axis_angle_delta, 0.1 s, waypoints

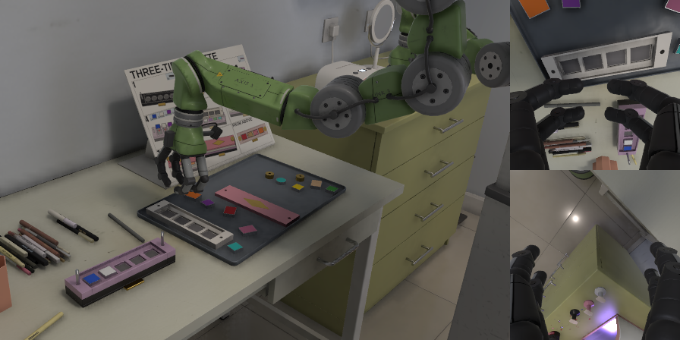R 436 -259 183, 0 0 -100, 60 80 0, 126, tips 18 -74 147, 18 74 147, -18 74 147, -18 -74 147. L 452 424 91, -1 13 -99, -100 -2 0, 24, tips 18 20 131, 18 -20 131, -18 -20 130, -18 20 130. Base. Camera -502 1012 695, 69 -57 -44, -61 -79 6

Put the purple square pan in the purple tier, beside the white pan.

right position: 0.0 0.0 0.0; rotation: 0.93 -0.37 -0.02 0.1
left position: 3.5 -7.5 -1.2; rotation: -0.11 0.07 0.99 1.7; gripper: 2.4; thumb: 0.0 0.0 0.0; index: 0.0 0.0 0.0; middle: 0.0 0.1 0.0; ring: 0.0 -0.1 0.0
base: 0.0 0.0 0.0
